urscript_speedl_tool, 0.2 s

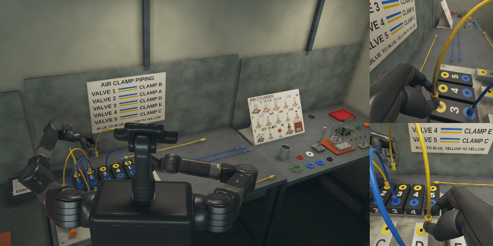R -160 965 1129, -60 80 -4, -19 -9 98, 2, tips 14 35 125, 15 59 127, 6 45 62, -10 43 56, -22 42 50. L -386 943 1247, 53 80 -30, -56 7 -82, 1, tips 15 -36 124, 16 -60 126, 7 -45 63, -10 -43 56, -22 -42 51. Base. Camera 1110, 3 52 86, 100 -5 0

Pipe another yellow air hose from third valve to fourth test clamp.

speedl(in_tool([-0.012, 0.021, 0.145, -0.20, -0.07, -0.19]), a=5) # right
rq_move(255) # right
set_thumb([0.010, 0.035, -0.020]) # right
set_index([0.010, -0.035, -0.020]) # right
set_middle([0.000, 0.000, 0.000]) # right
set_ring([0.000, 0.000, 0.000]) # right
set_little([0.000, 0.000, 0.000]) # right
speedl(in_tool([-0.011, -0.022, 0.151, 0.17, -0.09, 0.17]), a=5) # left
rq_move(255) # left
set_thumb([0.000, 0.000, 0.000]) # left
set_index([0.000, 0.000, 0.000]) # left
set_middle([0.000, 0.000, 0.000]) # left
set_ring([0.000, 0.000, 0.000]) # left
set_little([0.000, 0.000, 0.000]) # left
set_base([0.000, 0.000, 0.00])
